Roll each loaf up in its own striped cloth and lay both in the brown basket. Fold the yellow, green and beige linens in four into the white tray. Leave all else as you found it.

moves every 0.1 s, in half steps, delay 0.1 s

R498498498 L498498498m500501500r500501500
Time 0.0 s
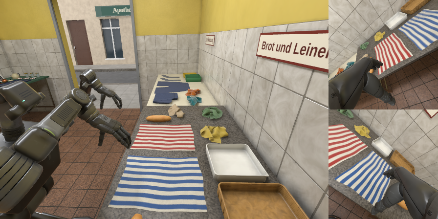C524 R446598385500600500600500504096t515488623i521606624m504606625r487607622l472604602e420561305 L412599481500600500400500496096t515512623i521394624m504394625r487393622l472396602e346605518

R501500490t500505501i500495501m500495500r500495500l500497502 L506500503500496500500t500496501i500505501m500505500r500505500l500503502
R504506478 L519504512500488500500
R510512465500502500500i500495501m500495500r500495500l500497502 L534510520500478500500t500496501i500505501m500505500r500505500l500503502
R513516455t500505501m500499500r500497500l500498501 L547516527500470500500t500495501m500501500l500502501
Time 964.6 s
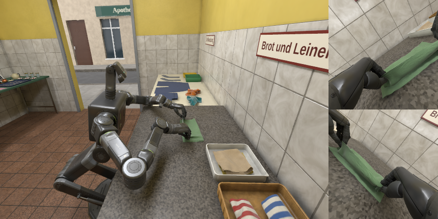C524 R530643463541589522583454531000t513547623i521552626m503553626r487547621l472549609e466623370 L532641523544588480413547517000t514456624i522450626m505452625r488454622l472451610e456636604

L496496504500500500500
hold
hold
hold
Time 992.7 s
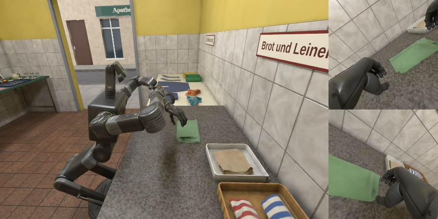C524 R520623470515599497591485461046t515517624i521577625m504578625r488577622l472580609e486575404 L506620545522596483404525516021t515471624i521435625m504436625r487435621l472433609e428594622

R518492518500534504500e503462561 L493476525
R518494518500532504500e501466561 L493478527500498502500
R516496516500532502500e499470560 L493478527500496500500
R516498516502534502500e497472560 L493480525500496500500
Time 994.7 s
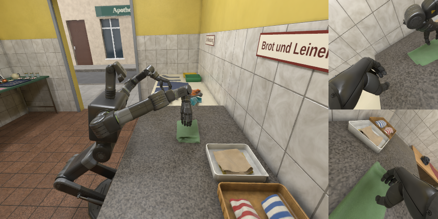C524 R538635491500600499495499400046t515517624i521577625m504578625r488577622l472580609e489581458 L501603575520597485402521503021t515471624i521435625m504436625r487435621l472433609e414601625

L498496504
R498498498
L498498498500498500500
hold
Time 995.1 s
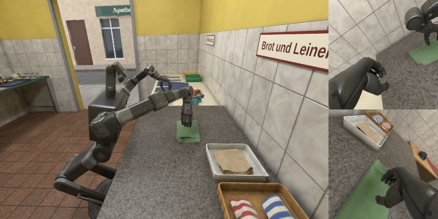C524 R538637492500600500490500400046t515517624i521577625m504578625r488577622l472580609e489582459 L501603577520597486402521503021t515471624i521435625m504436625r487435621l472433609e414601625

hold
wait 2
R498496498 L496498496
R498496496 L499498494
L498496496
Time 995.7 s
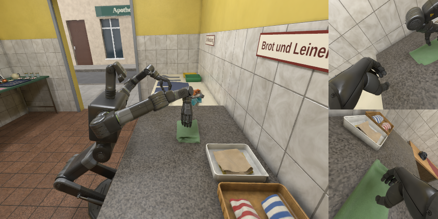C524 R539636492500600500490500400046t515517624i521577625m504578625r488577622l472580609e489582459 L501603576520597486402521502021t515471624i521435625m504436625r487435621l472433609e414601625

hold
hold
R498504498
R498512500
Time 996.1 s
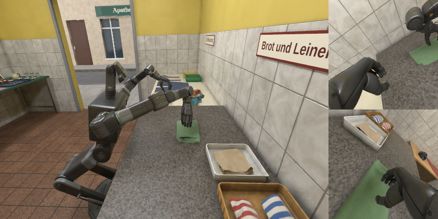C524 R539637492500600500490500400046t515517624i521577625m504578625r488577622l472580609e489582459 L501603576520597486402521502021t515471624i521435625m504436625r487435621l472433609e414601625

R498522500e508524503
R498526500e508528499
R498528498e508528497
R498528500e506526501
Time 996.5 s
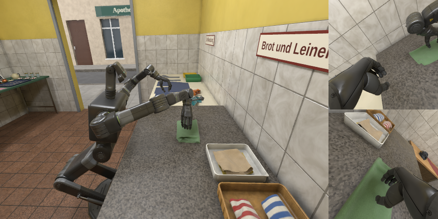C524 R539642492500600500491500400046t515517624i521577625m504578625r488577622l472580609e491587458 L501603576520597486402521502021t515471624i521435625m504436625r487435621l472433609e414601625

R498522500500502500500e502522504
R498514500e500516504
hold
R498502498
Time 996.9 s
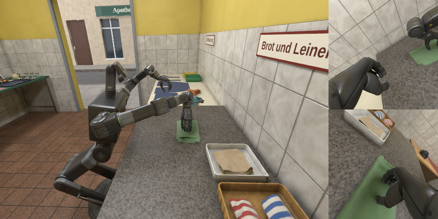C524 R539646492500600500490500401046t515517624i521577625m504578625r488577622l472580609e491590458 L501603576520597486402521502021t515471624i521435625m504436625r487435621l472433609e414601625

hold
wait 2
R496500498
R498504498
R498508498
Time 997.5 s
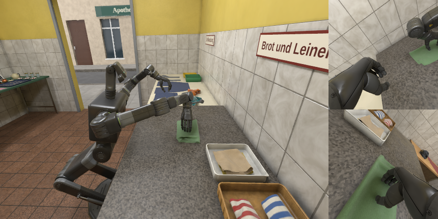C524 R539647492500600500490500401046t515517624i521577625m504578625r488577622l472580609e491590458 L501603576520597486402521502021t515471624i521435625m504436625r487435621l472433609e414601625

R498508498
R498508498m500500501
R498508498
Rm500500501
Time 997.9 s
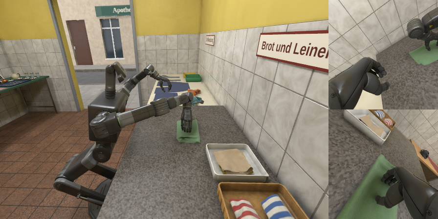C524 R539647492500600500490500401046t515516624i521577625m504577625r488577622l472580609e491591458 L501603576520597486402521502021t515471624i521435625m504436625r487435621l472433609e414601625

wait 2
R498506498t500505500i500495500m500495500r500495500l500495500
R496506496
R497506492i500495500r500495500l500495500
R497506492t500504500i500495500m500496500r500494500l500495500
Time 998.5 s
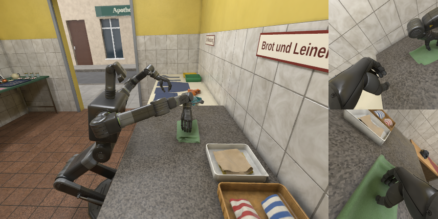C524 R539647492500600500490500401040t515518624i521573625m504573625r488573622l472575609e492590457 L501603576520597486402521502021t515471624i521435625m504436625r487435621l472433609e414601625

R497506492t500504500i500496500m500496500r500494500l500495500
R497506492t500504500i500496500m500496500r500494500l500495500
R497506492t500505500i500496500m500496500r500494500l500495500
R497506492t500505500i500496500m500496500r500494500l500495500
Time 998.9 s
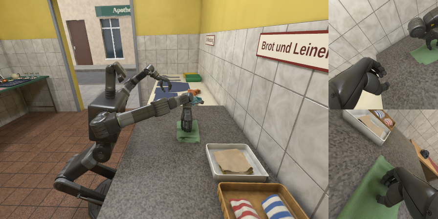C524 R539647490500600500490500401033t515520624i521568625m504568625r488566622l472569609e492590456 L501603576520597486402521502021t515471624i521435625m504436625r487435621l472433609e414601625

R497506492t500506500i500496500m500496500r500494500l501495500
R497506492t501506500i500496500m500496500r500494500l501495500
R497506492t501506500i500496500m500496501r500494500l500495500
R495506491t501507500i500496501m500496501r500494500l500495500
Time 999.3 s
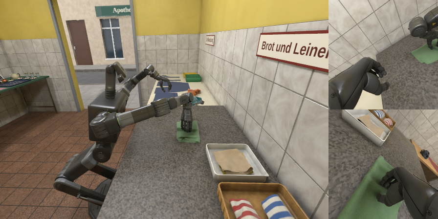C524 R539647489500600500490500401025t514523625i521563625m504563625r488558622l473563609e492589454 L501603576520597486402521502021t515471624i521435625m504436625r487435621l472433609e414601625

R495506491t500507500i500496500m500496500r500494500l500495500
R497508490t500507500i500495500m500495500r500494500l500495500
R497508490t500507500i500494500m500495500r500494499l500495500
R497506492t501508499m500495500r500495499l500495500
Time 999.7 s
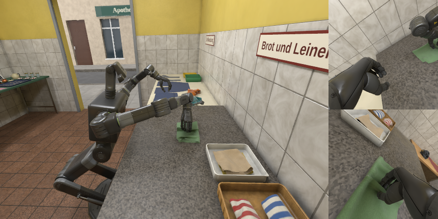C524 R538647488500600500490500401013t514529625i521558625m504558625r488551622l472557609e493589452 L501603576520597486402521502021t515471624i521435625m504436625r487435621l472433609e414601625

R497506494t501506499i500494500m500495500l500495500
Rt501503499i500493499m500495500l500495500
R496508496i500493499m500494500
Ri500494498m500494499
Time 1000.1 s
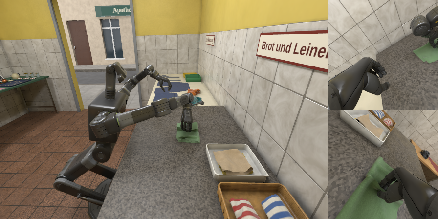C524 R538647487500600500490500401006t515530625i521552626m504552626r488547621l472550609e493589451 L501603576520597486402521502021t515471624i521435625m504436625r487435621l472433609e414601625

Rt500505499i500498499m500499499
R498506498t501518495i499493497m501497498
Rt503531488i498487494m501494496
R498506498t505538482i498483491m501491495
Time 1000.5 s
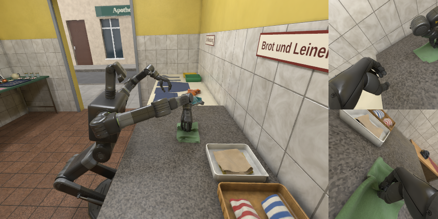C524 R538647487500600500490500401001t515532625i521547625m504550625r488547621l472549609e493589451 L501603576520597486402521502021t515471624i521435625m504436625r487435621l472433609e414601625

hold
hold
Rt504536483i497481490
hold
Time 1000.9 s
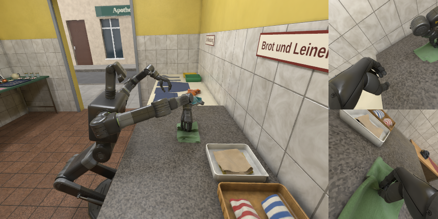C524 R538647487500600500490500401000t515535624i521549625m504550625r487547621l472549609e493589451 L501603576520597486402521502021t515471624i521435625m504436625r487435621l472433609e414601625

R498496498
R498490498504498498500
R496480498506498499500i497480490e502494484
R496466498508498497500e502494478
R496456498510496497500e500484478
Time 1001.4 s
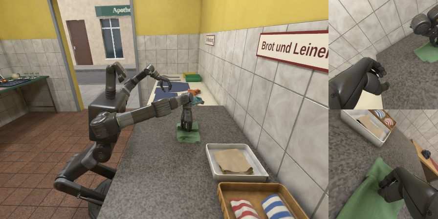C524 R538645487501600503491503400000t516536624i521550625m504550625r488547621l472549609e494587448 L501603576520597486402521502021t515471624i521435625m504436625r487435621l472433609e414601625

R496450496510496497500m500490495
R496452496508494497500
R499452494506494497500
R499452494506492497500i497479490m502490495
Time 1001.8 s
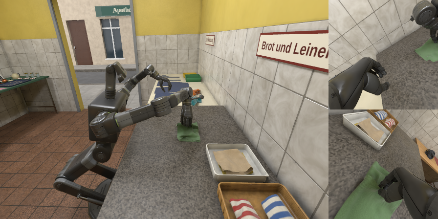C524 R538635487503599510495510401000t515536624i521550626m502550625r488547621l472549609e493581443 L501603576520597486402521502021t515471624i521435625m504436625r487435621l472433609e414601625

R497452494506490497500e490462485
R495452493506490499500m503490495e485456490
R495452491506490499500t504536483i496479489m503489495e481450492
R497452492504488496500e477450489
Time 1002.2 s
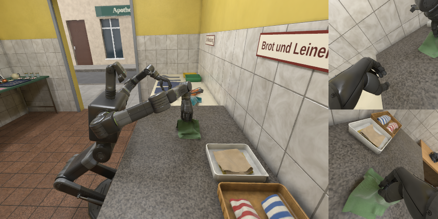C524 R538625486504599514501514401000t516536624i522549625m502550625r488547621l472549609e490572440 L501603576520597486402521502021t515471624i521435625m504436625r487435621l472433609e414601625

R495450489501482494500e479452492
R495446487499476494500t504536482m504488494e475452487
R494446485497474494500
R494448483497474494500i496478489
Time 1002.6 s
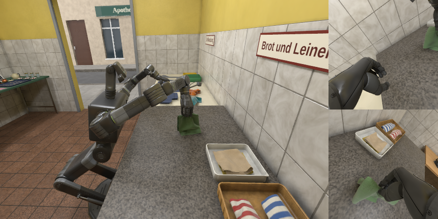C524 R537614484506599515516514402000t516538624i523550626m502548625r488547621l472549609e485562436 L501603576520597486402521502021t515471624i521435625m504436625r487435621l472433609e414601625

R494454481497474494500
R496462477497474494500
R494476477494474495500
R495484473492474495500
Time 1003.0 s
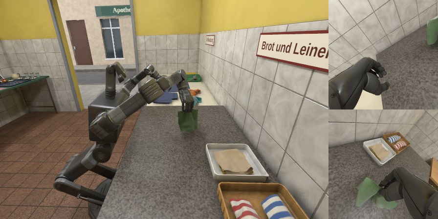C524 R537605480507599514536510407000t516538624i521551626m502548625r488547621l472549609e481557429 L501603576520597486402521502021t515471624i521435625m504436625r487435621l472433609e414601625

R495488469492474497500
R496488463490476497500 L498498498
R494490459490476497500
R495492455490476499500
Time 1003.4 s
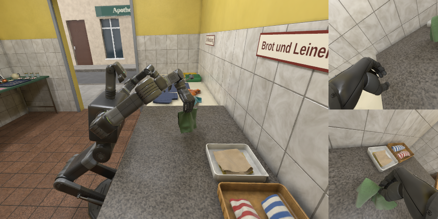C524 R536603473508599508553503415000t516538624i521551626m502548625r488547621l472549609e479555421 L501603576520597486402521502021t515471624i521435625m504436625r487435621l472433609e414601625

R495492451490476499500
R496494449488474497500
R496494447488474497500
R494494445490476497500e476496447
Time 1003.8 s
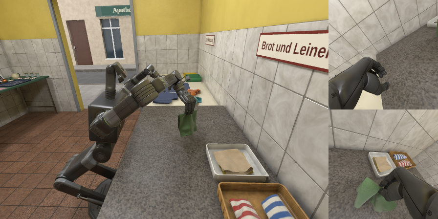C524 R536602463508600502568496427000t516538624i521551626m502548625r488547621l472549609e476555409 L501603576520597486402521502021t515471624i521435625m504436625r487435621l472433609e414601625

R494494445490476499500
R496496445490476499500
R496496447490476497500
R496498449490476497500
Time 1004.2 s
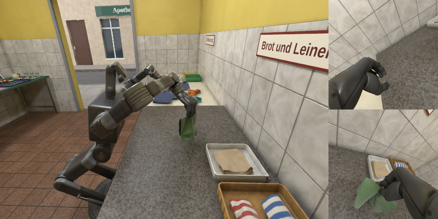C524 R535601451510599496580490440000t516538624i521551626m502548625r488547621l472549609e470556397 L501603576520597486402521502021t515471624i521435625m504436625r487435621l472433609e414601625

R495498451492476499500e480522443
R495498451496478500500
R497498451498482500500
R496500449500482500500
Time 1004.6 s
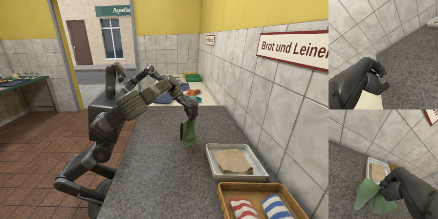C524 R535601441512599493588486455000t516539624i521551626m502548625r488547621l472549609e466560385 L501603576520597486402521502021t515471624i521435625m504436625r487435621l472433609e414601625

R495500451500482500500
R495502451500482500500
R497502451500482498500
R497502451500482498500
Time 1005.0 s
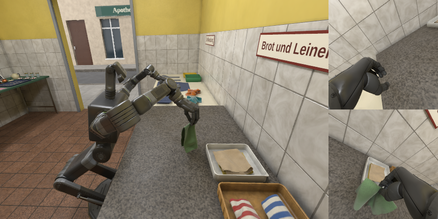C524 R534602431513599495594486467000t516539624i521551626m502548625r488547621l472549609e459567375 L501603576520597486402521502021t515471624i521435625m504436625r487435621l472433609e414601625

R497504451500482500500
R497504451500482500500
R497506453502482500500
R497506453500484500500
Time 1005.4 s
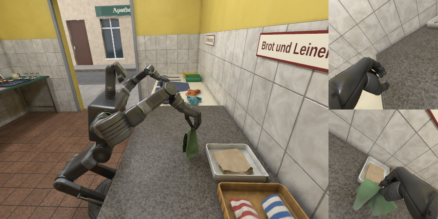C524 R534603421514599497597486480000t516539624i521551626m502548625r488547621l472549609e453574366 L501603576520597486402521502021t515471624i521435625m504436625r487435621l472433609e414601625

R497506457500484500500
R496504463500486500500
R497502472500490500500
R498502480500494500500
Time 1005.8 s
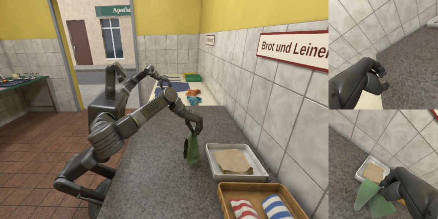C524 R534605413514599498599486491000t516539624i521551626m502548625r488547621l472549609e448580361 L501603576520597486402521502021t515471624i521435625m504436625r487435621l472433609e414601625

R499500490500496500500
hold
hold
hold
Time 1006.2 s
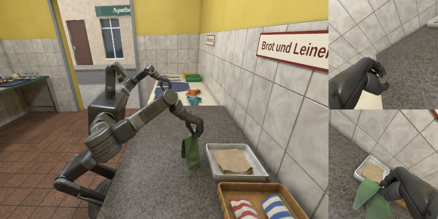C524 R534605411514599499599486494000t516539624i521551626m502547625r488547621l472549609e447581360 L501603576520597486402521502021t515471624i521435625m504436625r487435621l472433609e414601625

hold
hold
R498500502
hold
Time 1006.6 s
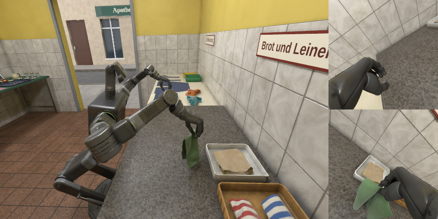C524 R534605411514599499599486493000t516539624i521551626m502547625r488547621l472549609e447581360 L501603576520597486402521502021t515471624i521435625m504436625r487435621l472433609e414601625

hold
hold
hold
hold
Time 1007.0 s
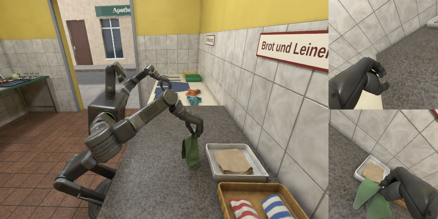C524 R534605411514599499599486493000t516539624i521551626m502547625r488547621l472549609e447581360 L501603576520597486402521502021t515471624i521435625m504436625r487435621l472433609e414601625

hold
hold
hold
hold
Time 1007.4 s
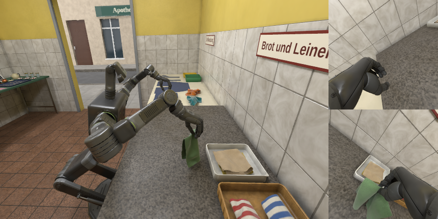C524 R534605411514599499599486493000t516539624i521551626m502547625r488547621l472549609e447581360 L501603576520597486402521502021t515471624i521435625m504436625r487435621l472433609e414601625

hold
hold
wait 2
R506502499500500502500e504492504
R512508499501500506500e509486509
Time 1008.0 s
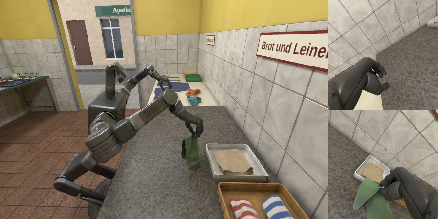C524 R534605411514599499599486493000t516539624i521551626m502547625r488547621l472549609e447580361 L501603576520597486402521502021t515471624i521435625m504436625r487435621l472433609e414601625

R518514500501500508500e517490512
R524518499501500510500
R526520499501498510500
R528518499501498510500
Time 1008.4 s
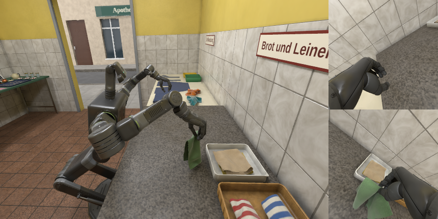C524 R539609411507600499600493493000t516539624i521551626m502547625r488547621l472549609e452578364 L501603576520597486402521502021t515471624i521435625m504436625r487435621l472433609e414601625

R526518499501500510500
R526518499501500512500
R526516499501500512500
R526516499501500510500
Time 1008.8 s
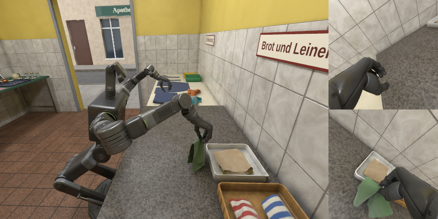C524 R545613411498600500600502494000t516539624i521552626m502547625r488547621l472549609e458577368 L501603576520597486402521502021t515471624i521435625m504436625r487435621l472433609e414601625

R526516499501498506500
R526516499500498504500
R526516499
R526514501
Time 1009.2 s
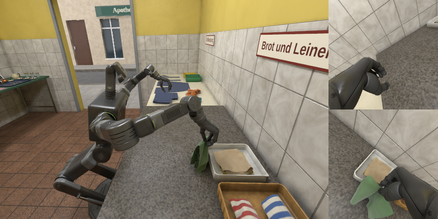C524 R551617411493600500600507495000t516539624i521552626m502547625r488547621l472549609e463578371 L501603576520597486402521502021t515471624i521435625m504436625r487435621l472433609e414601625

R526514499
R526514499
R528514499500498498500
R528514499
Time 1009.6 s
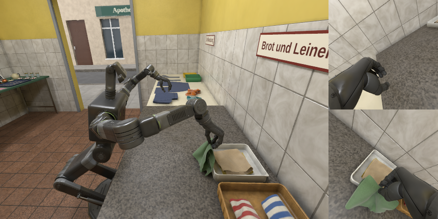C524 R557621411493600500600507495000t516539624i521552626m502547625r488547621l472549609e467579374 L501603576520597486402521502021t515471624i521435625m504436625r487435621l472433609e414601625

R528512499
R528512499
R528510499500500498500m503491495
R526510497500500496500e516500516
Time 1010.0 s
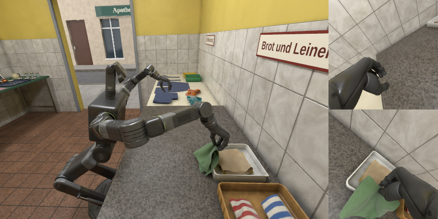C524 R563624411493600500600507496000t516539624i521552626m502547625r488547621l472549609e472581378 L501603576520597486402521502021t515471624i521435625m504436625r487435621l472433609e414601625

R528510499501500494500
R528510499499500494500m501489494
R528510499499500494500
R528508499501500494500
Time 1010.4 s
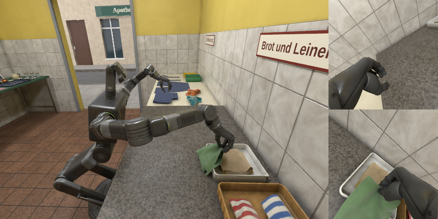C524 R570627411497600500600503496000t518539624i522552626m505549626r488547621l472549609e475582381 L501603576520597486402521502021t515471624i521435625m504436625r487435621l472433609e414601625

R528506497501500494500
R528508499499500494500
R526506499499500494500
R524506499501500494500
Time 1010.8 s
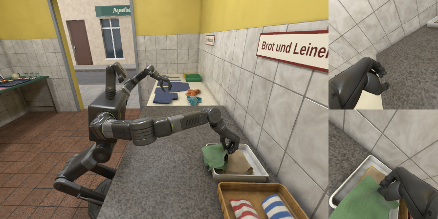C524 R577629411501600499600499496000t518539624i522552626m506549626r488547621l472549609e478584384 L501603576520597486402521502021t515471624i521435625m504436625r487435621l472433609e414601625

R518502498
R512500497500500496500
hold
hold
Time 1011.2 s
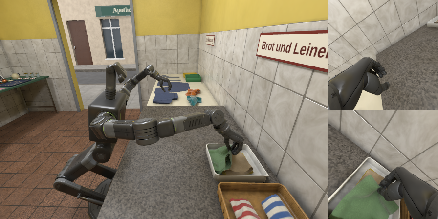C524 R581630411504600500600496496000t518539624i522552626m506549626r488547621l472549609e480585386 L501603576520597486402521502021t515471624i521435625m504436625r487435621l472433609e414601625

R498498500
hold
hold
hold
R502498498
